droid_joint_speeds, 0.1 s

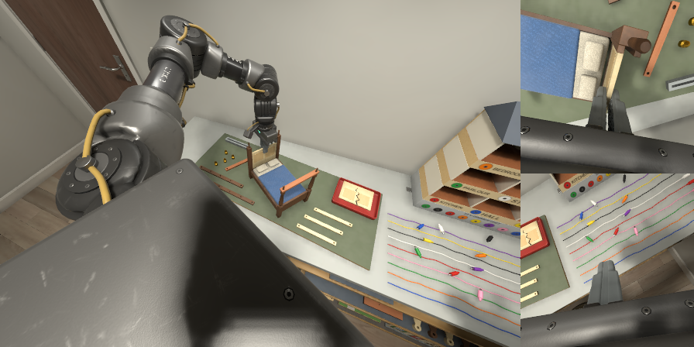R joints 117 55 -126 138 -58 -33 -21, 488 -321 1095, 57 6 -82, 9 -100 -1, 0. L joints 99 53 -125 95 -62 4 118, 501 443 961, 0 0 -100, 22 98 0, 5. Torso joints 845. Base. Head 46 53. Camera 101 53 1533, 42 43 -80, 72 -69 0

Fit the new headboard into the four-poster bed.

[0.00, 0.00, 0.00, 0.00, 0.00, 0.00, 0.00, 1.00, 0.00, 0.00, 0.00, 0.00, 0.00, 0.00, 0.00, 0.77, 0.000, 0.000, 0.000, 0.00, 0.00, 0.00]
